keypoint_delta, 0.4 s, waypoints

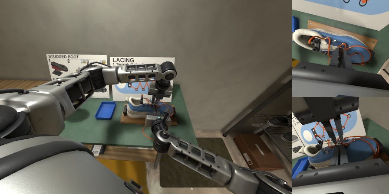R 50 427 340, -5 30 95, 98 18 -1, 3. L 51 411 381, -18 98 11, 98 18 -1, 12. Base. Head 28 45. Camera 531, 0 70 71, 100 0 0

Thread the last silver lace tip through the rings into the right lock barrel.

R502485477500516495491514495 L500486480500501496500501496
